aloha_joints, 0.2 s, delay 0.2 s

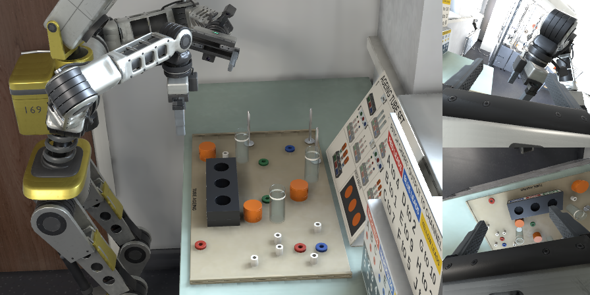R joints -15 130 43 116 -46 91 -133, 323 -242 306, 0 0 -100, 0 100 0, 110. L joints 93 22 -75 95 -22 28 -44, 391 -153 415, -16 -99 4, -95 17 27, 110. Torso joints 415. Base. Camera 408 -1763 1214, 0 84 -55, 100 -3 -3
[1.625, 0.379, -1.314, 1.665, -0.382, 0.486, -0.768, 1.00, -0.269, 2.261, 0.755, 2.032, -0.809, 1.580, -2.316, 1.00, 0.415, 0.000, 0.000, 0.000]

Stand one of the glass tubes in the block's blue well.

[1.494, 0.373, -1.273, 1.711, 0.033, -0.020, -0.267, 1.00, -0.269, 2.260, 0.755, 2.032, -0.810, 1.581, -2.316, 1.00, 0.415, 0.000, 0.000, 0.000]
